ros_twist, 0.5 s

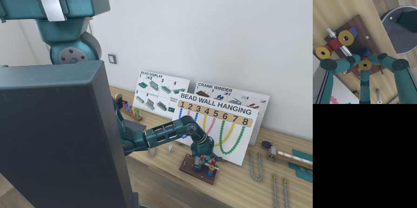R 116 -395 82, -1 -1 -100, 9 100 -1, 22, tips 0 -19 153, 17 10 153, -18 10 153. Base. Camera -343 -175 738, 83 -4 -56, -7 -100 -3

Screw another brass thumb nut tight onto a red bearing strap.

twist: {linear: {x: -0.001, y: 0.000, z: 0.000}, angular: {x: 0.00, y: -0.02, z: -1.70}}
gripper: {position: 0.005}
thumb: {thumb_x: 0.000, thumb_y: 0.017, thumb_z: -0.005}
index: {index_x: -0.012, index_y: -0.008, index_z: -0.008}
middle: {middle_x: 0.021, middle_y: -0.013, middle_z: -0.008}
cmd_vel: {linear: {x: 0.000, y: 0.000}, angular: {z: 0.000}}
